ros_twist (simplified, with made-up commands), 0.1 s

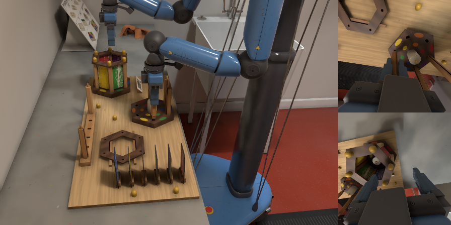R 522 -254 215, 0 0 -100, 0 -100 0, 94. L 366 120 127, 0 0 -100, 0 -100 0, 17. Base. Camera 457 1041 726, -13 -81 -58, -99 13 4

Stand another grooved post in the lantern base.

right_twist: {linear: {x: 0.000, y: 0.000, z: 0.000}, angular: {x: 0.00, y: 0.00, z: 0.00}}
right_gripper: {position: 0.094}
left_twist: {linear: {x: 0.001, y: -0.001, z: -0.012}, angular: {x: 0.00, y: 0.00, z: 0.00}}
left_gripper: {position: 0.000}
cmd_vel: {linear: {x: 0.000, y: 0.000}, angular: {z: 0.00}}
